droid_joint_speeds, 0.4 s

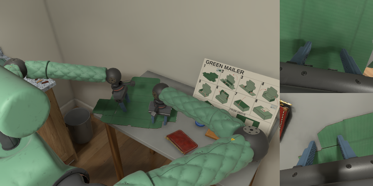R joints 83 26 -98 100 84 -76 -131, 736 34 23, -3 7 -100, -42 90 8, 53. L joints 78 58 -92 111 81 -67 -12, 732 260 33, 11 -22 -97, -91 -42 0, 70. Torso joints 690. Base. Camera -44 -540 1007, 58 52 -63, 62 -78 -7

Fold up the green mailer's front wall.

[-0.01, -0.01, 0.00, 0.00, -0.01, 0.00, 0.01, 0.52, -0.01, 0.00, 0.00, -0.01, -0.01, 0.01, 0.00, 0.36, 0.000, 0.000, 0.000, 0.000]
